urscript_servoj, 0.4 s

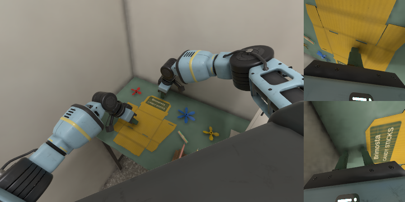R joints 98 30 -115 60 91 -52 -6, 622 -292 17, 20 -2 -98, -63 76 -14, 40. L joints 67 3 -62 63 66 -72 -8, 499 -80 17, -7 -47 -88, 80 50 -33, 0. Torso joints 479. Base. Head -21 50. Camera 133 -27 597, 61 -23 -76, -36 -93 0
servoj([1.7158, 0.5245, -2.0107, 1.0503, 1.5814, -0.9128, -0.1060]) # right
rq_move(163) # right
servoj([1.1680, 0.0455, -1.0868, 1.1020, 1.1509, -1.2580, -0.1340]) # left
rq_move(255) # left
set_torso([0.479])
set_base([0.000, 0.000, 0.0000])
set_head([-0.3643, 0.8650])

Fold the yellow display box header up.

servoj([1.7388, 0.5246, -2.0493, 1.0911, 1.5832, -0.8953, -0.0678]) # right
servoj([1.1675, 0.0417, -1.0890, 1.0933, 1.1475, -1.2554, -0.1346]) # left
set_base([0.000, 0.000, 0.0002])
